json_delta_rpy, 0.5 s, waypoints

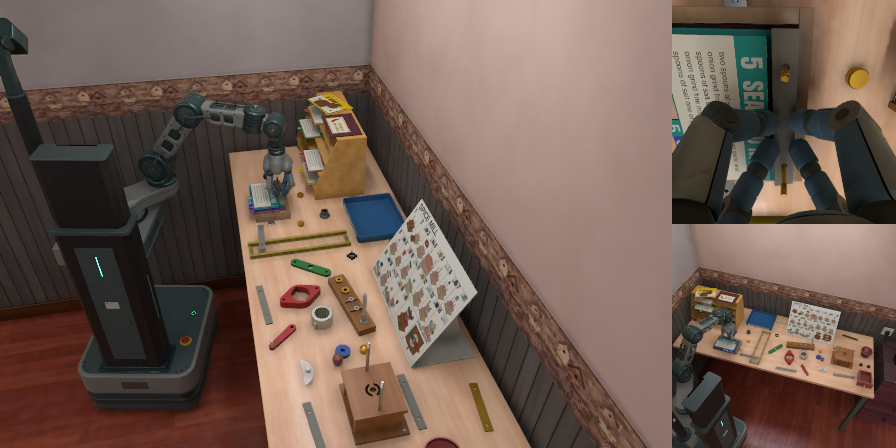R 112 -563 68, 0 -1 -100, -53 -85 0, 19, tips 0 -19 157, 20 0 158, 0 20 158, -19 0 157. Base. Camera -1537 -754 1184, 79 -1 -61, 0 -100 1

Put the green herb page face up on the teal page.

{"arm": {"position": {"x": 0.0, "y": -0.4, "z": 1.5}, "rotation": {"roll": -0.1, "pitch": 0.0, "yaw": 0.0}, "grip": 0.20, "thumb": {"thumb_x": 0.0, "thumb_y": -8.1, "thumb_z": 0.7}, "index": {"index_x": 6.5, "index_y": 0.0, "index_z": -0.3}, "middle": {"middle_x": 0.0, "middle_y": 7.0, "middle_z": 0.1}, "ring": {"ring_x": -7.5, "ring_y": 0.0, "ring_z": 0.6}}}
